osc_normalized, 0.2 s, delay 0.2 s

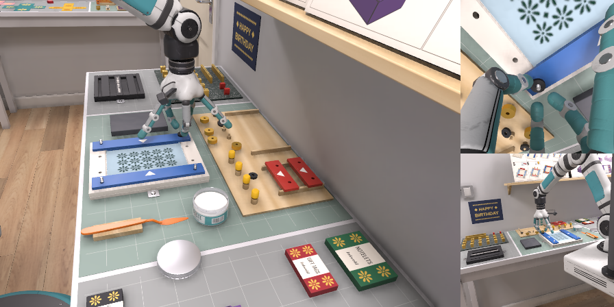R 590 7 42, 0 1 -100, 30 95 1, 29, tips 0 -22 146, 105 -34 136, 13 18 146, -13 18 146, -112 -36 130. Base. Camera 230 -668 462, 51 66 -55, 81 -58 6

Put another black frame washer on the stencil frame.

[0.227, 0.119, 0.012, 0.000, 0.000, 0.000, 0.63, 0.000, 0.000, 0.000, 0.000, 0.000, 0.000, 0.000, 0.000, 0.000, 0.000, 0.000, 0.000, 0.000, 0.000, 0.000, 0.000, 0.000, 0.000]
